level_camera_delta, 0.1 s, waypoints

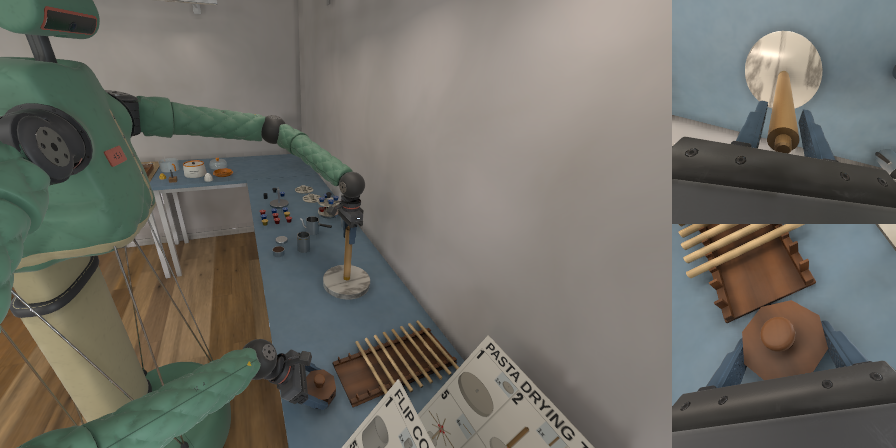R -22 769 497, 70 71 13, 18 0 -98, 84. L 64 573 955, 0 100 0, -39 0 92, 40. Base. Camera 789, 1 48 88, 100 -3 0

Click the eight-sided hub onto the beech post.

R500483501500500499490 L499500499500448500500 B500500500
